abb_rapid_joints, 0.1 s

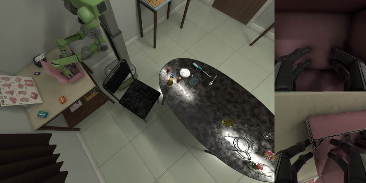R joints -8 -40 74 74 41 -98 -48, 495 -88 45, 41 25 -88, -1 96 27, 45, tips 18 -30 145, 18 31 145, -18 26 145, -18 -27 145. L joints -17 -2 69 32 43 -122 -30, 532 58 18, 1 -1 -100, -1 100 -1, 46, tips 19 31 146, 18 -31 147, -18 -31 147, -18 31 146. Torso joints 647. Base. Camera 209 1085 1092, -12 -34 -93, -79 60 -13
T_ROB_R: MoveAbsJ [-8.5,-40.0,73.8,74.2,40.8,-97.7,-48.1], vmax, fine, tool0;
T_ROB_R: g_MoveTo 45.1;
T_ROB_R: Set_thumb [18.2,-29.8,145.2];
T_ROB_R: Set_index [18.4,31.3,145.5];
T_ROB_R: Set_middle [-18.4,26.4,145.1];
T_ROB_R: Set_ring [-18.4,-26.6,145.3];
T_ROB_L: MoveAbsJ [-17.0,-1.5,69.1,31.7,42.6,-122.4,-30.2], vmax, fine, tool0;
T_ROB_L: g_MoveTo 46.1;
T_ROB_L: Set_thumb [18.7,31.0,146.5];
T_ROB_L: Set_index [18.4,-31.0,146.6];
T_ROB_L: Set_middle [-18.4,-31.4,146.8];
T_ROB_L: Set_ring [-18.4,30.8,146.4];
Set_torso [647.2];
Set_base [0.0,0.0,0.0];

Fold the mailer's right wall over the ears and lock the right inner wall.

T_ROB_R: MoveAbsJ [-11.2,-42.4,71.1,78.7,32.7,-91.8,-49.0], vmax, fine, tool0;
T_ROB_R: g_MoveTo 32.9;
T_ROB_R: Set_thumb [18.2,-23.8,145.2];
T_ROB_R: Set_index [18.4,23.3,144.5];
T_ROB_R: Set_middle [-18.4,20.4,144.1];
T_ROB_R: Set_ring [-18.4,-19.6,144.3];
T_ROB_L: MoveAbsJ [-17.1,-1.4,67.5,31.8,41.6,-120.9,-30.8], vmax, fine, tool0;
T_ROB_L: g_MoveTo 56.8;
T_ROB_L: Set_thumb [18.8,31.1,146.5];
T_ROB_L: Set_index [18.4,-41.9,148.7];
T_ROB_L: Set_middle [-18.4,-31.8,146.6];
T_ROB_L: Set_ring [-18.4,32.7,147.7];
Set_torso [646.3];
